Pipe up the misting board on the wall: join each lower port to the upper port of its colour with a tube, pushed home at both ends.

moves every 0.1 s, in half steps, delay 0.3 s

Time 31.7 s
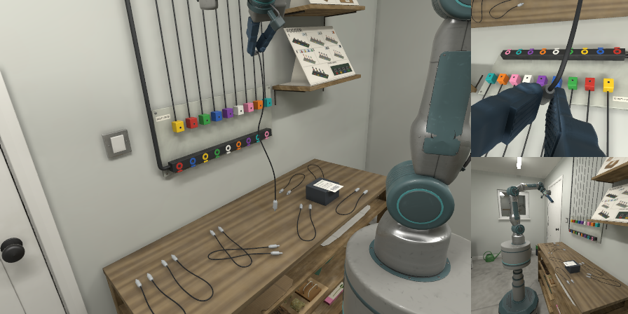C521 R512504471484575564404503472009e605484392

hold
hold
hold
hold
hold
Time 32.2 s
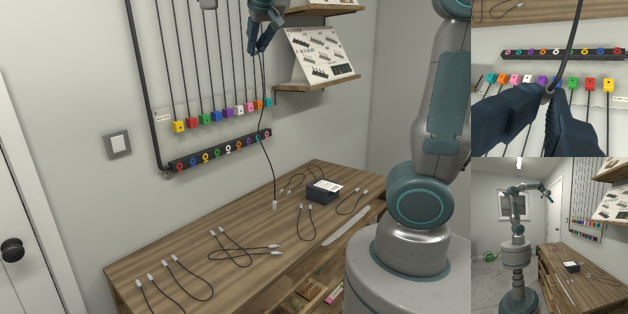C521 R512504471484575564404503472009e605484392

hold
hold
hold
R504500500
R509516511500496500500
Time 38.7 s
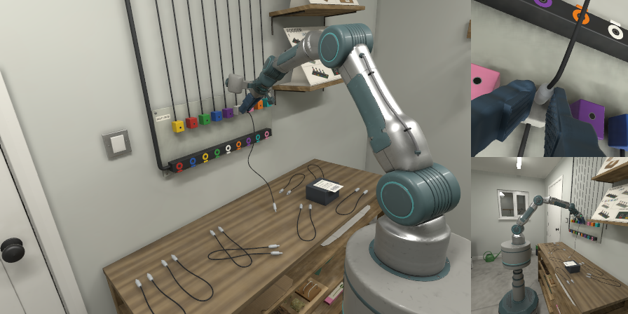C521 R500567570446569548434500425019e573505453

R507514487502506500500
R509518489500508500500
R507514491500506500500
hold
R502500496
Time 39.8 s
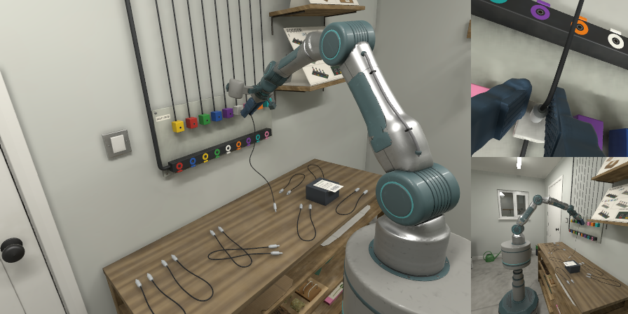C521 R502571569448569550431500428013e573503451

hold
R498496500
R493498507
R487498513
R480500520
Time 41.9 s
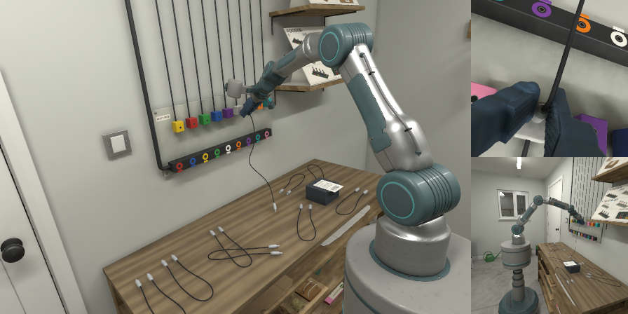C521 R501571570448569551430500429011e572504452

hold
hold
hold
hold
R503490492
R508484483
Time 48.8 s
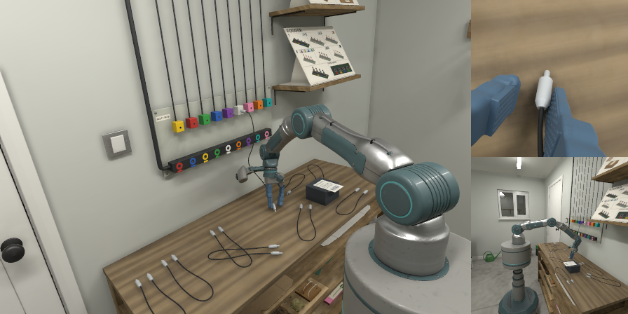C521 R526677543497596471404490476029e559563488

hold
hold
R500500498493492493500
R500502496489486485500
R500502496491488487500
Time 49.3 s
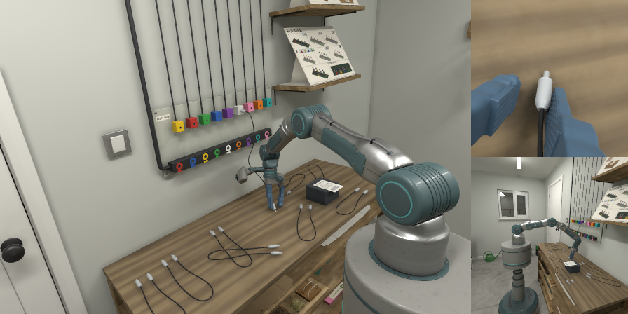C521 R526677543497596471404490476029e559563488

hold
hold
hold
R500498496
R500498496500500498470
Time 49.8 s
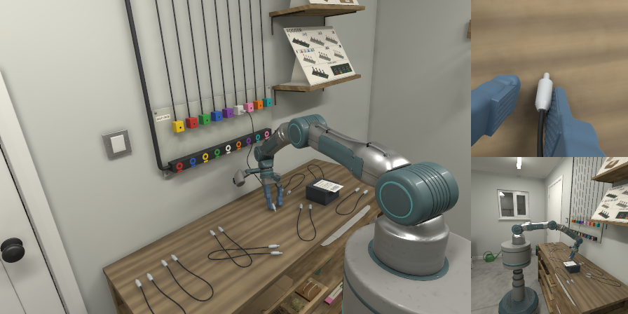C521 R526678543506594466405495470029e556571489

R500498496
R500498496500500500500
hold
hold
hold
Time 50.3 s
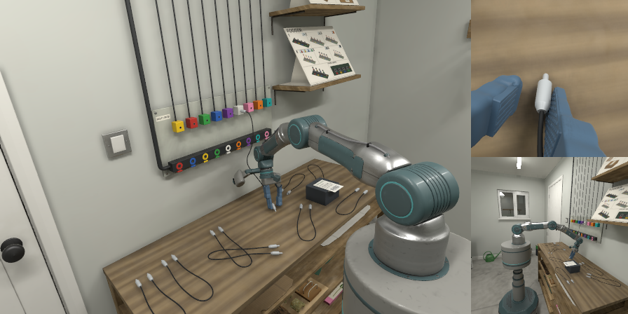C521 R526678543507594465405496470013e556572488

R500490498
R500476502
R500464504
R500462504
R500470502
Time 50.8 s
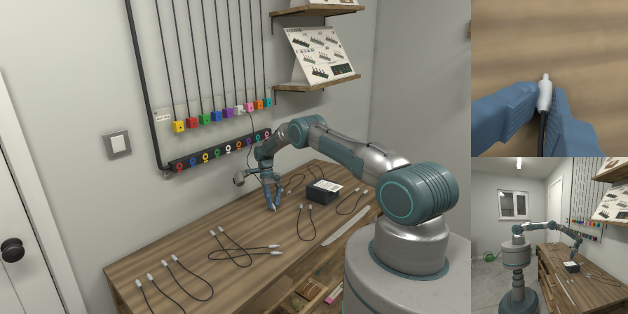C521 R526676543506594465405495470012e556571488

hold
hold
R500498496
R500496496
hold
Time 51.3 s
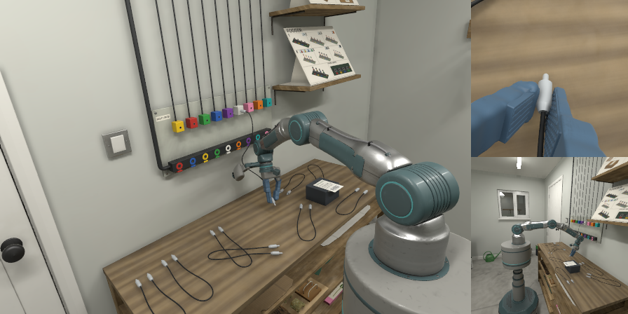C521 R526671544506594465405495470012e557569488

hold
R502496496
hold
hold
hold
R508482479506500499500
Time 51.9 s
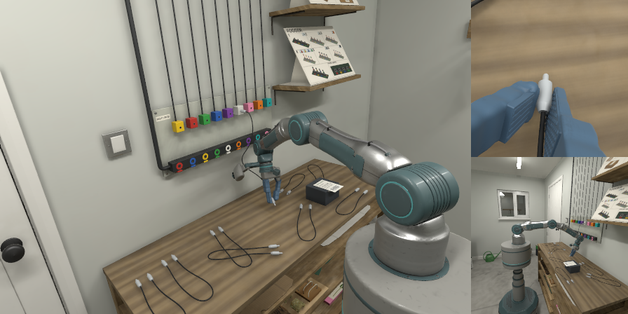C521 R526671544506594465405495470012e557568488

R518466462514498501500
R527448447524496502500
R532444439528496503500
R534442434533496505500
R536444434535494509500
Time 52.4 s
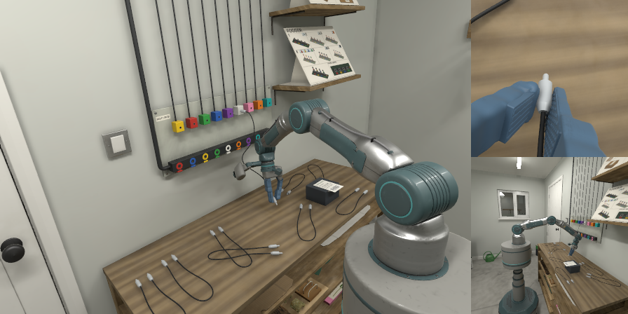C521 R529666538506596474405497468012e558549483

R532444439535494511500
R527446445535494511500
R518450454535492513500
R508454461536492515500
R503456470536492515500
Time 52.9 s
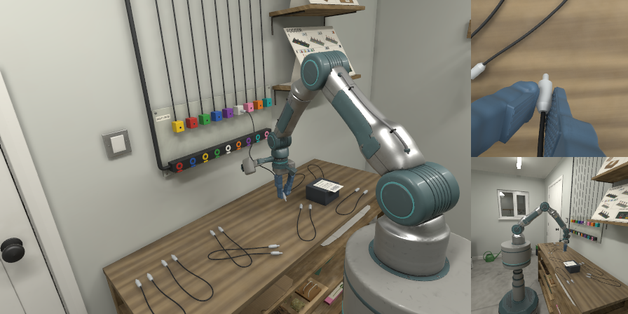C521 R537652524498600505407500463012e565516463

R498456478536492517500
R492458485536492517500
R489458491536492519500
R482458496534492519500
R478460502534492521500
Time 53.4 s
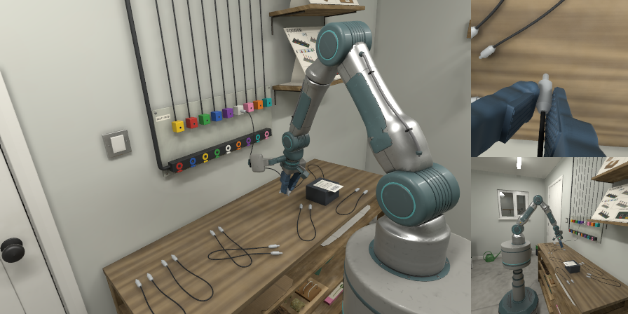C521 R538641517483592536410500456012e572502448

R475460508534492521500
R471462513534492521500
R464462518534492521500
R458464522534492523500
R454466527533492525500
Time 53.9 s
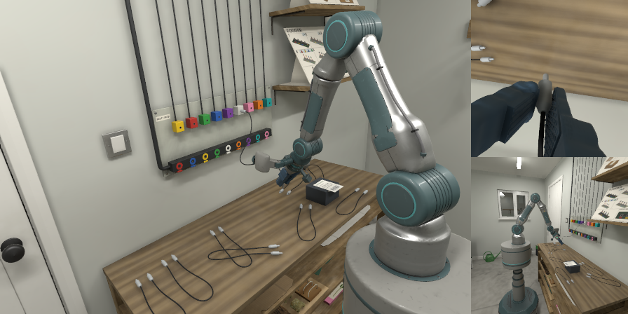C521 R532632518465573559413498450012e573499443

R453466529533490525500
R449468533533490525500
R447470535533490525500
R447470535531492527500
R449470533531492527500
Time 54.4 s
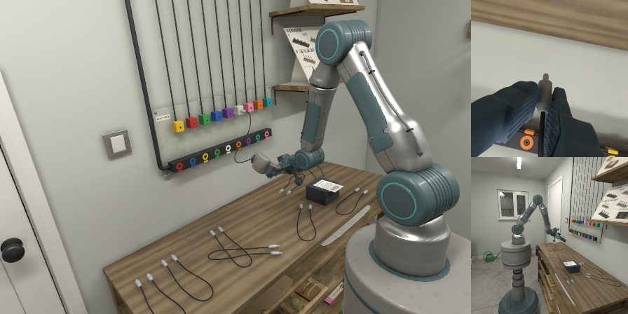C521 R520623525447545572418496443012e569505451

R451470531531492527500
R453470531533492527500
R455472530533492527500
R459472528531492527500
R460474524531492527500
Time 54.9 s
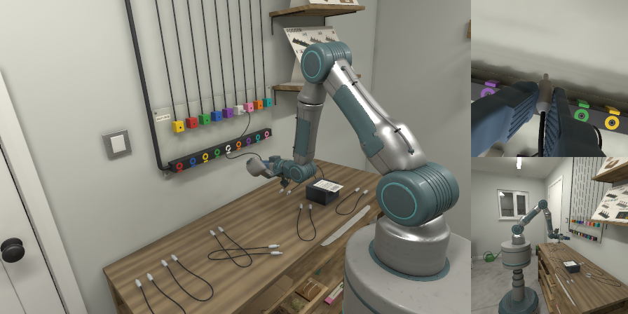C521 R507617535435512575424494436012e561518463

R462474522531492527500
R464476522533492527500
R466476519531492527500
R469476517531492525500
R473476515531492525500
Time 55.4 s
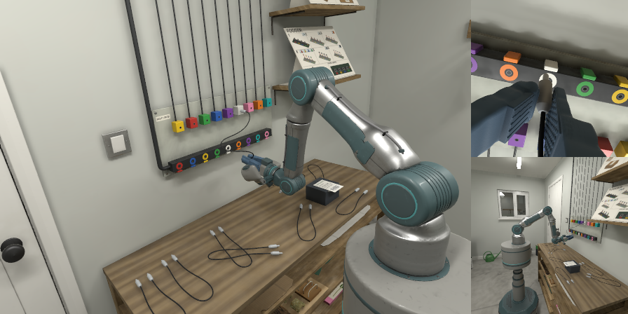C521 R496611542432476569430495429012e554535474

R479478512528494521500
R484484506522496516500
R490488501513498511500
hold
hold
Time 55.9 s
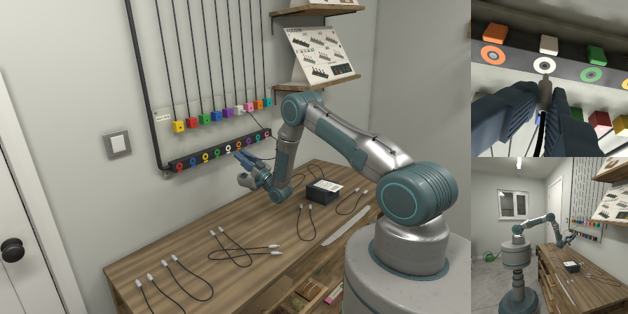C521 R490606546435447555435500424012e549552480

hold
hold
hold
R500498498
hold
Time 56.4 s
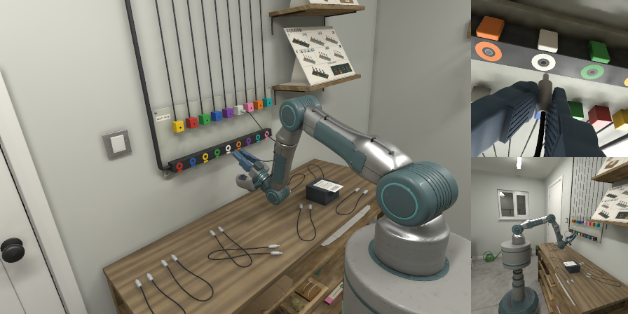C521 R489605546436445554435500424012e549553480

hold
hold
hold
R494488505
R489480513502500502500
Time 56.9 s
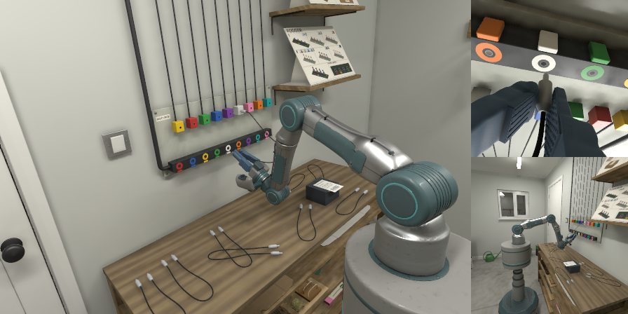C521 R489606546436445554435500424012e549553480

R484476520
R480482520
R480488520
R481494516
R487498511
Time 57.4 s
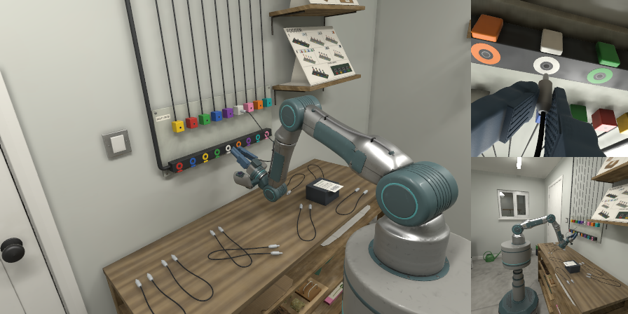C521 R486602551437444553435500424012e548553480

R489498507
R489498507
hold
hold
R496498498
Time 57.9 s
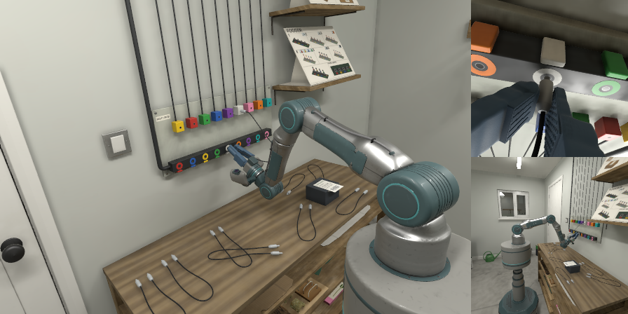C521 R484602553437443553435500424012e548555480

R499498494500498500510
R501498494500498500507
hold
hold
hold
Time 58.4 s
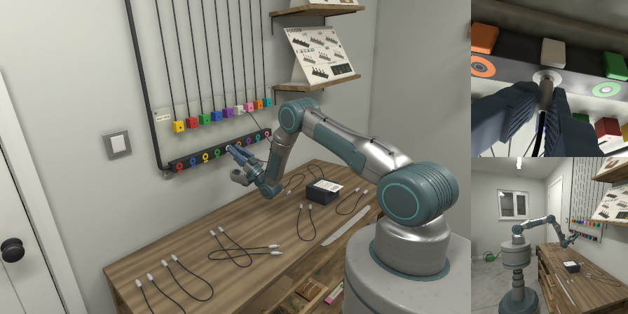C521 R484602553437443553436500424012e548555480

R501492494500504500500
R501492494500508500500
R501490494500510500500
R504492496500510500500
hold
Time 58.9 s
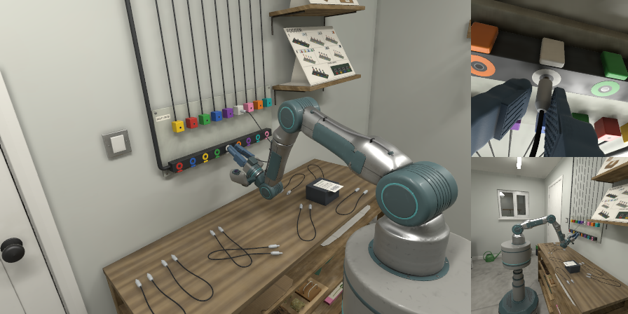C521 R484602553438444555434500425019e547554479

hold
hold
R500498498500500500481
hold
hold
hold
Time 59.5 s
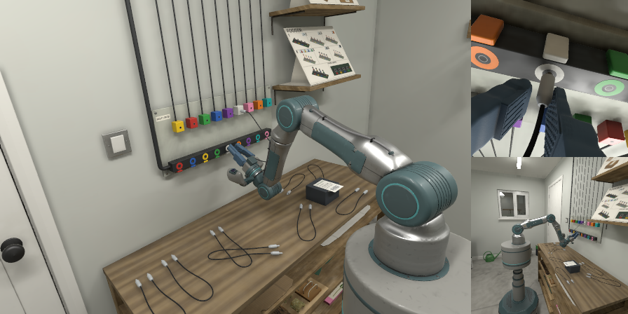C521 R484601553441444558430500428019e546553478

hold
hold
R498496500
R493496507
R485494513
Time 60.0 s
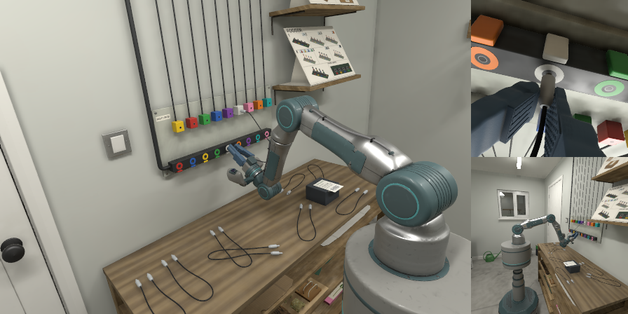C521 R484601553441444558430500428011e546553478

R480490520
R474488525
R471486529
R474486525502500500500
R472484527
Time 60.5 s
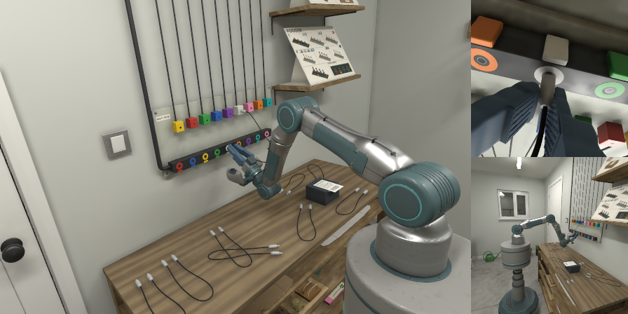C521 R483601554441444558430500428011e546554478

R480488520
R493494507
R500498500
R500498498
hold
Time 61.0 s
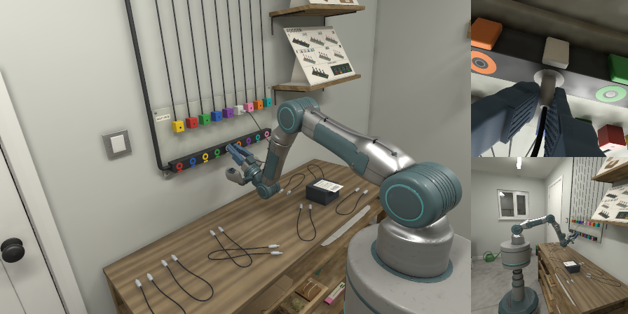C521 R483601554441444558430500429011e545554478

hold
R498498500500498500515
hold
hold
hold
R504496498
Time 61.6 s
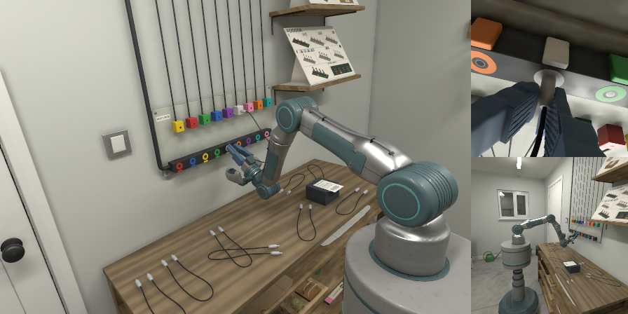C521 R483601554441444558430500428017e546554478

R507500491
R511506485
R520522476496500496500
R527540465491500493495
R536554456489502489500
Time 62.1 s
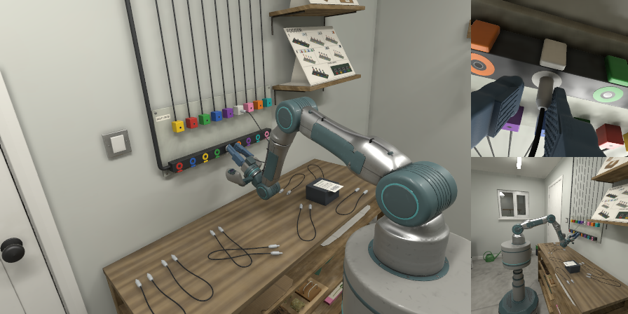C521 R484602553440444558430500428026e546554478

R536560454487502485500
R528550461484508479500
R521538470483512473500
R515528470485514469500
R515528470485514467500
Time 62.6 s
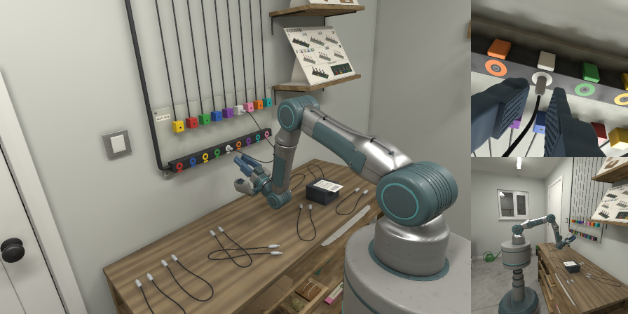C521 R492615544437458565429500430021e547552478

R517526468487514465500
R517528466487514465500
R517528464487512465500
R518530462487512465500
R520528462486510463500
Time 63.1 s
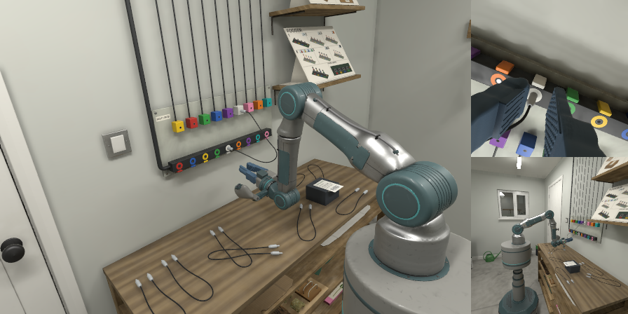C521 R496623537437485576422514439021e547540472

R520526460488508463500
R522522460488506463500
R524522459488506463500
R526518457488506463500
R528516453488504463500
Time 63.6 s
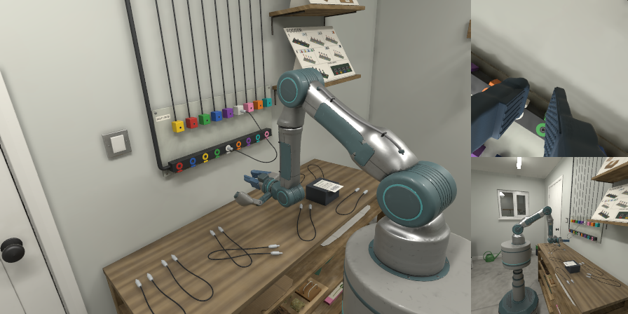C521 R501631527443513581425533443021e546529464

R529510449486504463500
R535504446486502463500
R536496440486500463500
R540490438484500463500
R538478438484498463500
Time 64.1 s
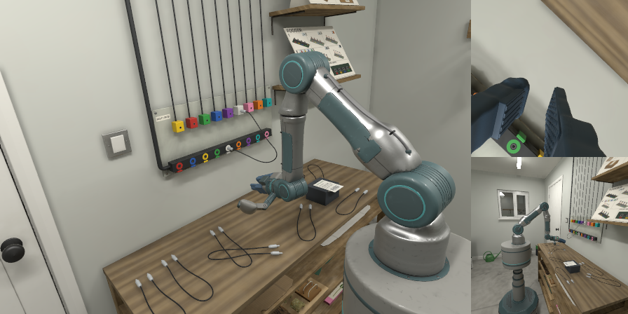C521 R508635515454538580437550441021e548516452

R537462444483498466500
R524438459481496470500
R508416477480494476500
R486410497478490484500
R471418509475488492500
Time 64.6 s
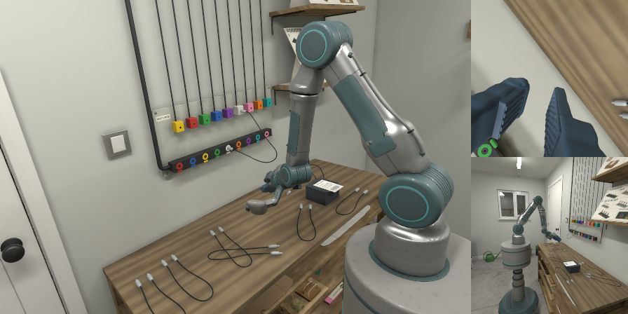C521 R517628501468560573455558432021e560498433

R470456503471486495500
R479494486468484497500
R485522471466480497500
R493532465466480499500
R496540460466482501500
